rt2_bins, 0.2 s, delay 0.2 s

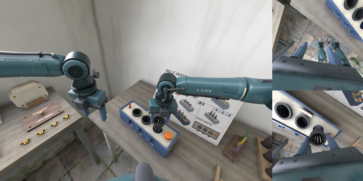R 432 -83 154, 0 0 -100, 5 -100 0, 55. L 372 181 243, 1 2 -100, -24 -97 -2, 67. Base. Head 4 38. Camera 115 5 574, 79 5 -62, 6 -100 0

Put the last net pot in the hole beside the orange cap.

0 129 127 111 128 128 128 132 128 128 128 128 128 128 98 128 128 128 128 128
